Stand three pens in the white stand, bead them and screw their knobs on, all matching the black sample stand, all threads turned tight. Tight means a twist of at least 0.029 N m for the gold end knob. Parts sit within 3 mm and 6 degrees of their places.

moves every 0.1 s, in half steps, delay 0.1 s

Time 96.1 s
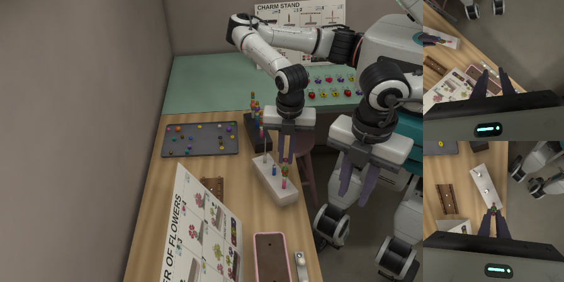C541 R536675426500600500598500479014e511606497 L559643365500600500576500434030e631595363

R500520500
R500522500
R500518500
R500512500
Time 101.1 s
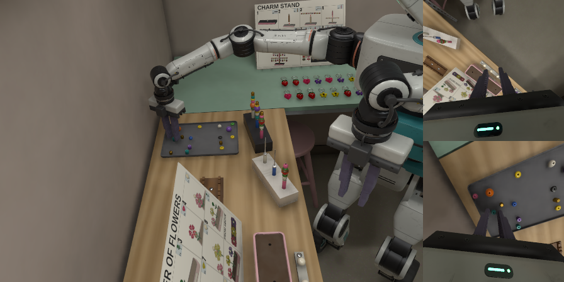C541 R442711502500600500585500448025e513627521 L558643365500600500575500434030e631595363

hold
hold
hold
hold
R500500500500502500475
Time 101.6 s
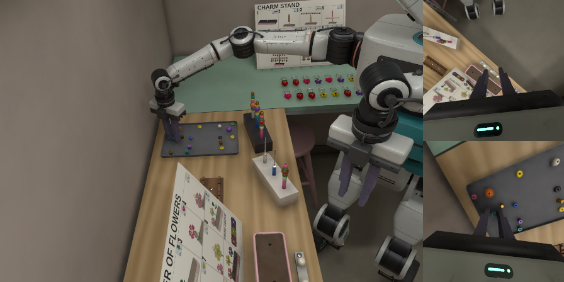C541 R442713502500600500585500448025e513627521 L559643365500600500575500434030e631595363

hold
R500500500500500500500
hold
hold
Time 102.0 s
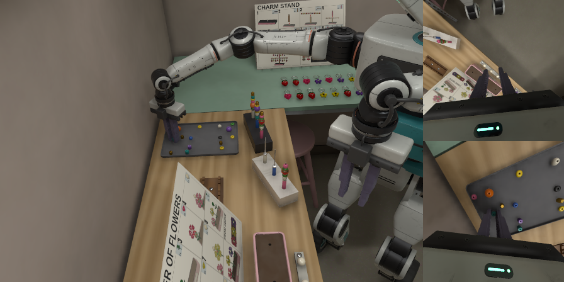C541 R442713502500600500585500447013e513627521 L559643365500600500576500434030e631595363

hold
R500488500
R502466498
R519448487
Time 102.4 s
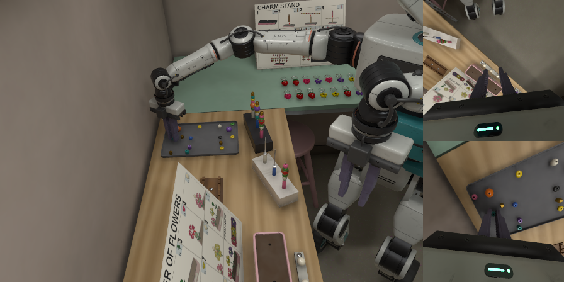C541 R443709501500600500585500448013e513626522 L558643365500600500576500434030e631595363

R545442470500498500500
R568448455500496500500
R580456445500494498500
R586464443500494498500
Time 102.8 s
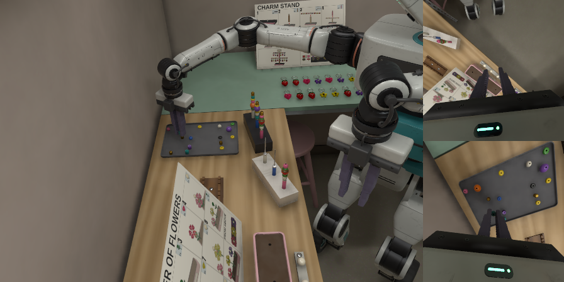C541 R456698492499600500587501450013e518623534 L559643365500600500576500434030e631595363

R586466441500496498500
R586466441500496496500
R586466441500494496500
R588466441
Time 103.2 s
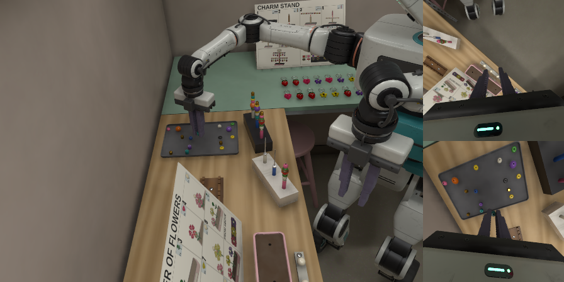C541 R474690480499600500588501453013e521623539 L559643365500600500576500434030e631595363

R588466441500496496500
R586466441498494496500
R586466441498494498500
R588466439500496498500e487480473
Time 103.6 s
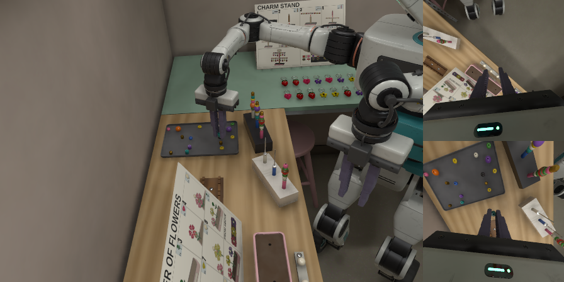C541 R493682467499600500590501457013e520622538 L558643365500600500575500434030e631595363

R586466439500496498500e483470465
R586466441500494496500e480474457
R586468441500494496500e480472453
R588474439500494498500e478470443
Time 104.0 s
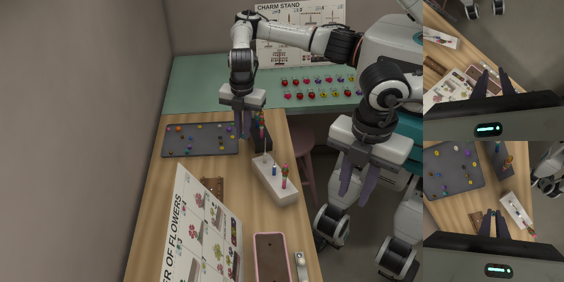C541 R512675454499600500592501460013e516616529 L558643365500600500576500434030e631595363

R586474439500494498500e480466437
R576480449
R557488462498498498500
R535494477
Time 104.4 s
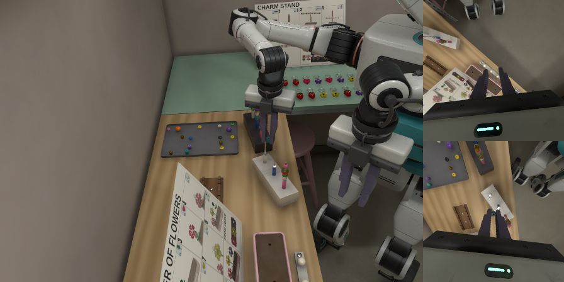C541 R527671444499600500593501463013e513610518 L559643365500600500576500434030e631596363

R514498491
hold
hold
hold
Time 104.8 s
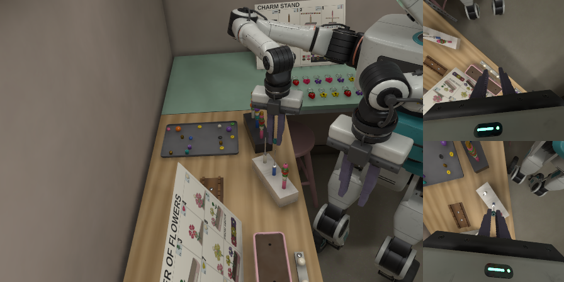C541 R530670442500600499593500463013e513609515 L559643365500600500575500434030e631595363

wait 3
R500508494
R500518490
R500522492
R500520496
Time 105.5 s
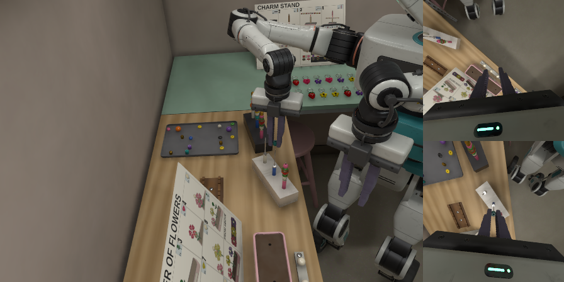C541 R530673441500600500593500463013e512610514 L559643365500600500576500434030e631595363

R500518500
R500520502
R498530500
R498540500
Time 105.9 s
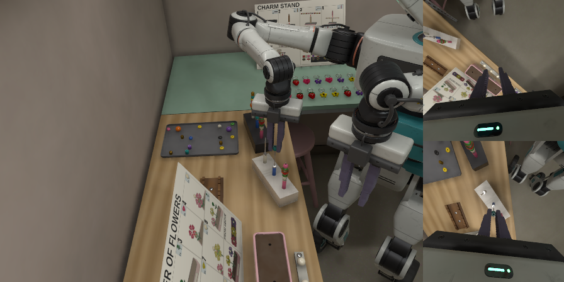C541 R530677441500600500593500463013e512611514 L559643365500600500576500434030e631595363

R500544500
R500544500
R500544500
R500542500
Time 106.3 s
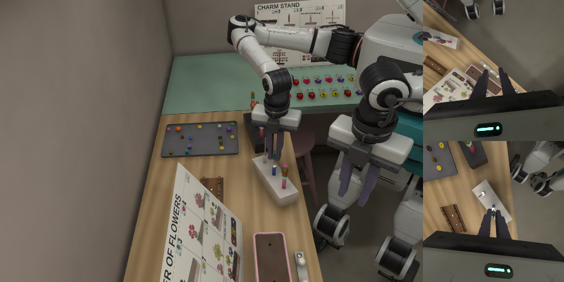C541 R530687441500600500593500463013e511615513 L559643365500600500576500434030e631595363

R500530500
R500514500
R500504500
hold
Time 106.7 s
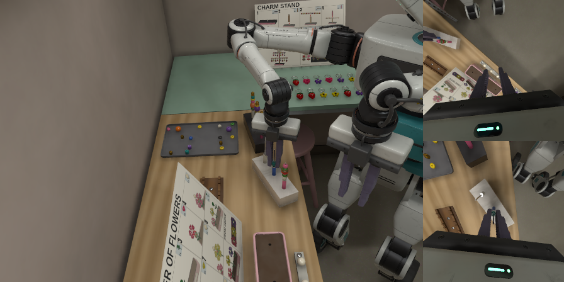C541 R530692440500600500593500463013e511617513 L559643365500600500576500434030e631595363

hold
R500500500500500500512
hold
hold
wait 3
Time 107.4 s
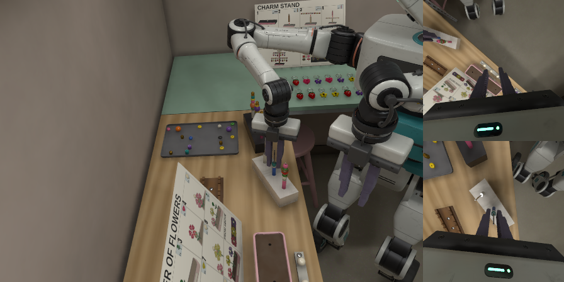C541 R530693441500600499593500463025e511617513 L559643365500600500576500434030e631595363

R500496500
R500478500
R500456500e504478500
R500428500
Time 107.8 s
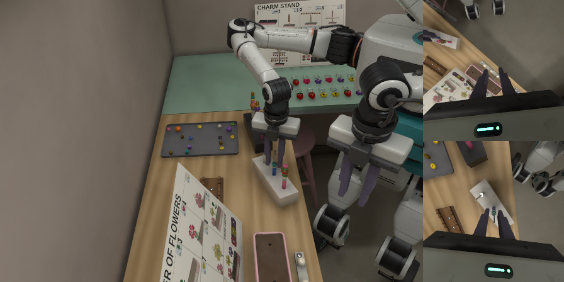C541 R530689441500600499593500463025e511614514 L558643365500600500576500434030e631596363

R498410504
R483422529
R468448559502500500500
R457480580
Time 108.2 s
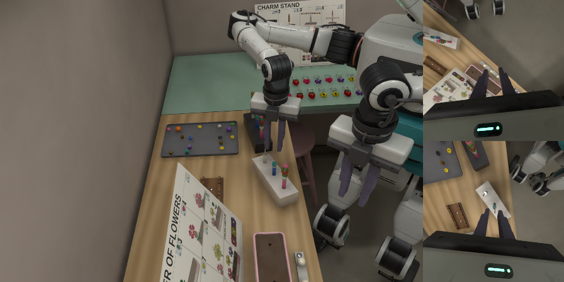C541 R527673445500600499593500463025e514612521 L559643365500600500576500434030e631596363

R451506588
R449524590
R451534588
R453542586
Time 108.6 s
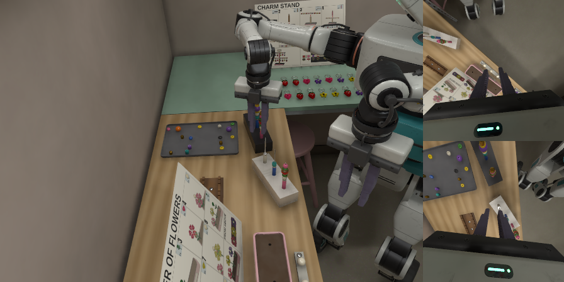C541 R517674464500600499593500463025e522622540 L558643365500600500575500434030e631596363

R453546582
R453550582
R453550582e550532548
R453548582e548532542
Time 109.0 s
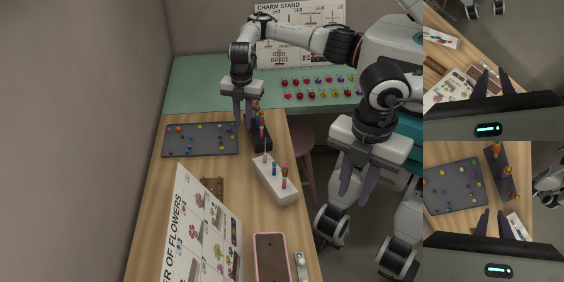C541 R506685482500600500593499463025e534629553 L559643365500600500575500434030e631596363

R453548580e545524536
R453548582e541516530
R453548582e535514523
R455546580e531514519
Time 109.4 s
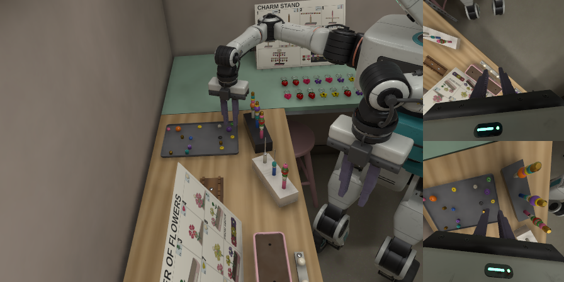C541 R496695500501600500593499463025e543634560 L559643365500600500575500434030e631596363

R457544576e525510515
R466536561e512504506
R476524541e508502504
R487512522
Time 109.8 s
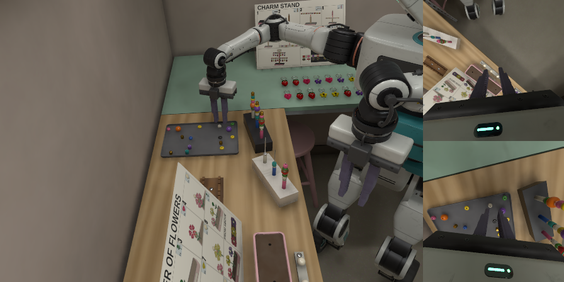C541 R487704515501600500593499463025e546635562 L559643365500600500576500434030e631596363

hold
hold
hold
hold
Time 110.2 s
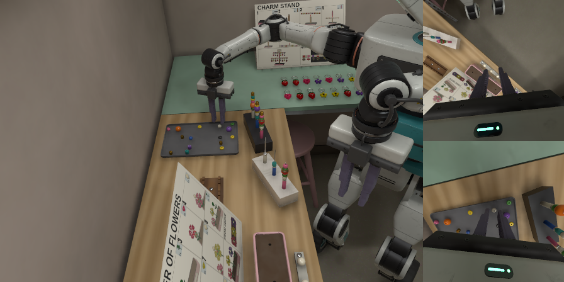C541 R486705517500600500593500463025e546635562 L559643365500600500575500434030e631595363

R502516500
R504534500
R502536500
R502528500
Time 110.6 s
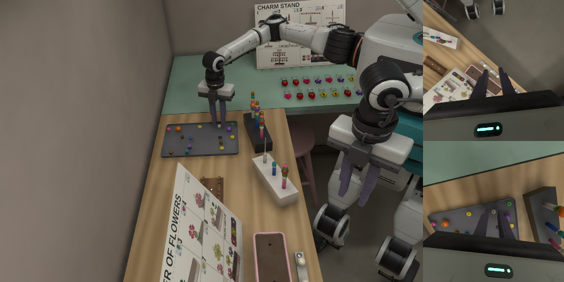C541 R487710517500600500593500463025e546635562 L559643365500600500576500434030e631595363

R500514500
R500504500
hold
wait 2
R500500500500498500475
